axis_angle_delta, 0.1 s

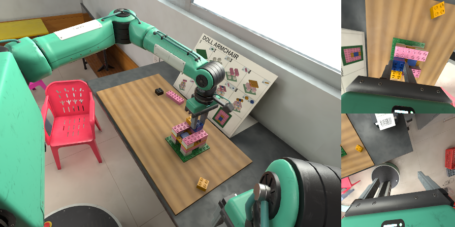R 442 -335 268, 0 0 -100, 0 -100 0, 110. L 622 70 112, 1 1 -100, -98 -17 -1, 31. Base. Camera 288 -346 642, 34 64 -69, 92 -39 8

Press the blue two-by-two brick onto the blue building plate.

right position: 0.0 0.0 0.0; rotation: -0.07 1.00 -0.03 0.1
left position: -0.2 -0.1 0.0; rotation: 0.20 -0.98 -0.04 0.1; gripper: 0.0
base: 0.0 0.0 0.0
